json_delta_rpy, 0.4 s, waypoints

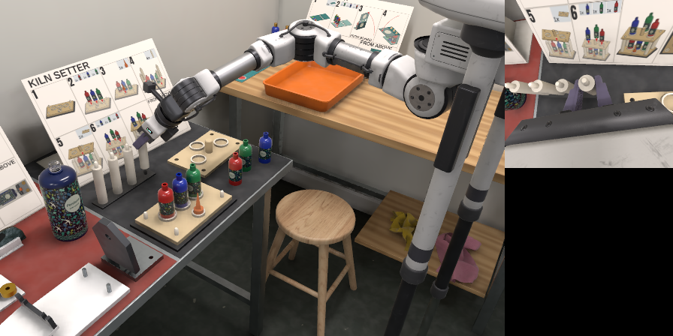R 797 423 912, 63 23 -74, 35 -94 0, 23. Camera -136 999 1564, 56 -60 -57, -72 -69 3

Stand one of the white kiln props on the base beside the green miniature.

{"arm": {"position": {"x": -53.1, "y": -19.7, "z": 45.9}, "rotation": {"roll": 0.1, "pitch": 0.0, "yaw": -7.7}, "grip": 0.00}}
